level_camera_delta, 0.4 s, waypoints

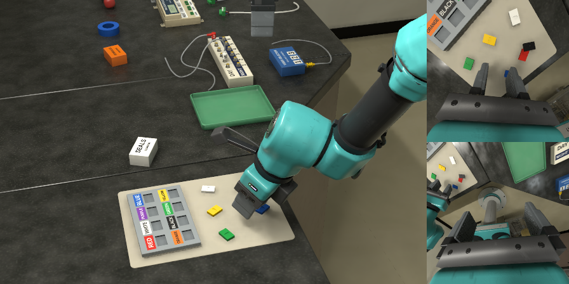R 80 488 1088, 0 100 0, 4 0 100, 94. L 52 719 848, -33 91 26, 61 0 79, 36. Camera 1622, -1 57 82, 100 2 0

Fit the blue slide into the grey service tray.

R500500499 L515508528501505501500
